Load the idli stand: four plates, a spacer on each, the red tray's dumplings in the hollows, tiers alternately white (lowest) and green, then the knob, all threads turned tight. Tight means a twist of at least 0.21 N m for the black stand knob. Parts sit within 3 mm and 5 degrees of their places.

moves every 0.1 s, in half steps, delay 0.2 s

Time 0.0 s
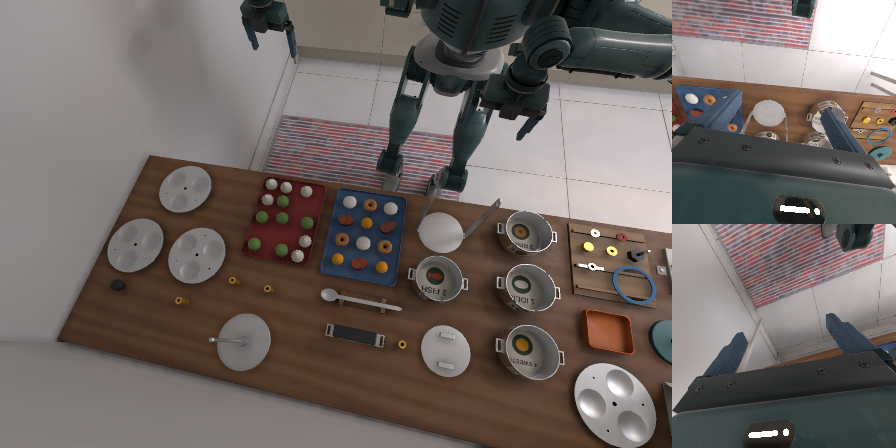C566 R448653453501600500594499466110e474599523 L581646368500600500594501467110e656603369

hold
R498500499
R497502492497498503500
R494502479493498505500
R492502464488496508500
R488502447481494513500
R486500431476490516500
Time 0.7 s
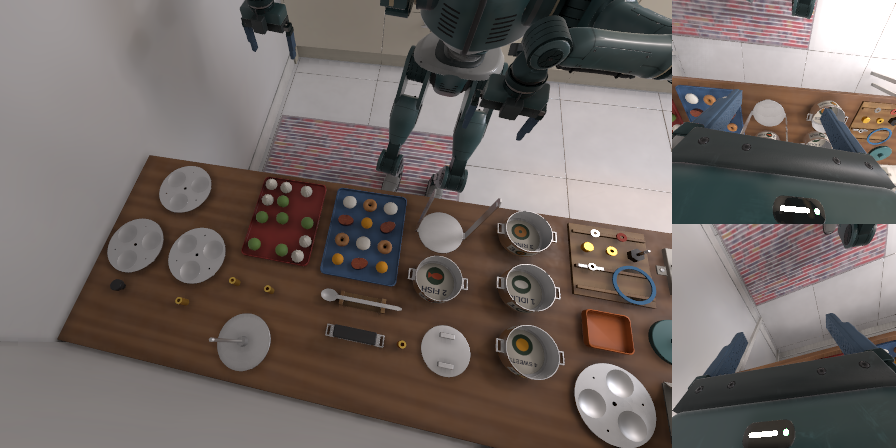C566 R447654451499600498594500467110e474600523 L581646368500600500594501467110e656603369

R484494415470488519500e478534483
R484488400465488522500e475540480
R484476390459488525500e474540475
R482462381452486527500e476538473
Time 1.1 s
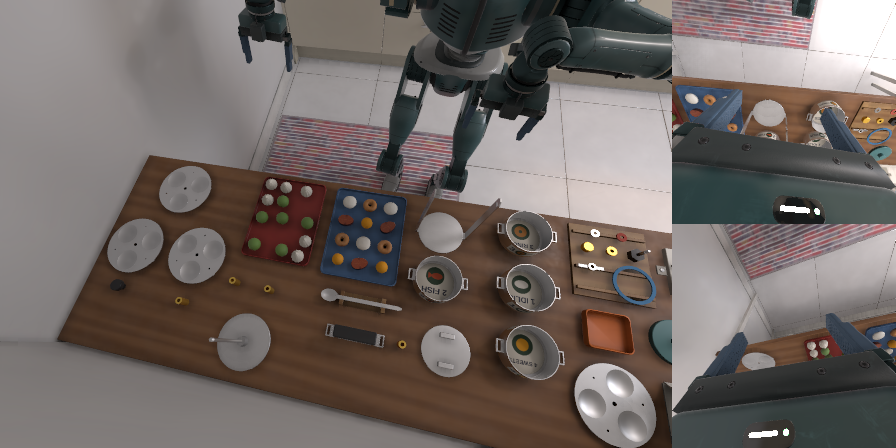C566 R444653437489597481596506473110e470604520 L581646368499600500594501467110e656603369

R483446376447484530500e478536470
R482428378444486533500e480536472
R482410384441486536500e481536470
R483394395439484539500e484532473
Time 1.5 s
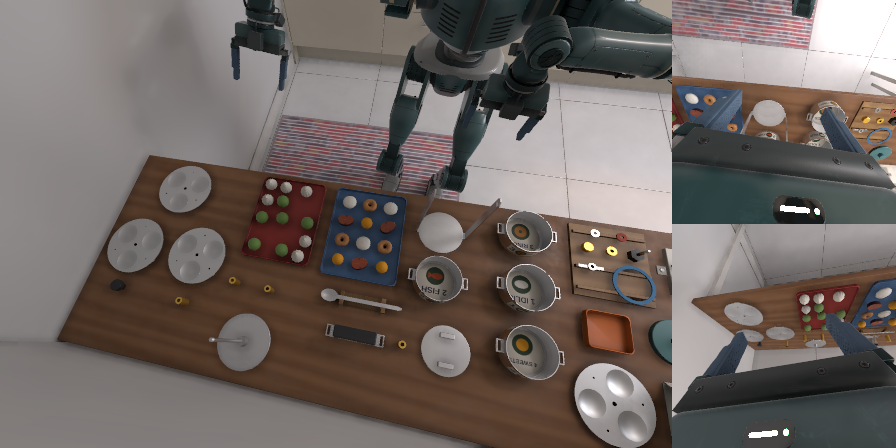C566 R441646412475582449596517479110e465613514 L581646368499600500594501467110e656603369

R485384407439484542500
R491374420441484546500
R501370435444482549500
R512368450448480553500
